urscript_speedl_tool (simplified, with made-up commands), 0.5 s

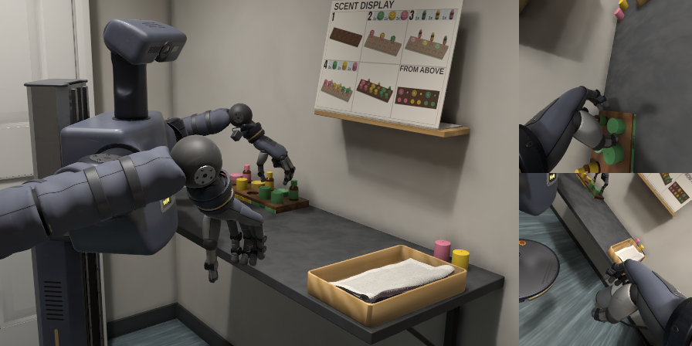R -49 369 876, 0 100 0, 48 0 88, 62, tips 15 9 125, 21 85 125, 4 85 126, -13 86 122, -27 88 109. L 52 438 1713, 5 98 18, -96 0 27, 55, tips 15 -12 124, 24 -82 125, 7 -82 125, -10 -41 66, -21 -39 60. Base. Camera 1342, 0 24 97, 100 -1 0

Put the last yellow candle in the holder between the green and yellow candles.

right: speedl(in_tool([0.000, 0.000, 0.000, 0.00, 0.00, 0.00]), a=5)
right: rq_move(90)
right: set_thumb([0.000, 0.000, 0.000])
right: set_index([0.000, 0.000, 0.000])
right: set_middle([0.000, 0.000, 0.000])
right: set_ring([0.000, 0.000, 0.000])
right: set_little([0.000, 0.000, 0.000])
left: speedl(in_tool([0.101, -0.135, -0.016, 0.02, -0.06, 0.08]), a=5)
left: rq_move(107)
left: set_thumb([0.000, 0.000, 0.000])
left: set_index([0.000, 0.000, 0.000])
left: set_middle([0.000, 0.000, 0.000])
left: set_ring([0.000, 0.000, 0.000])
left: set_little([0.000, 0.000, 0.000])
set_base([0.000, 0.000, 0.000])
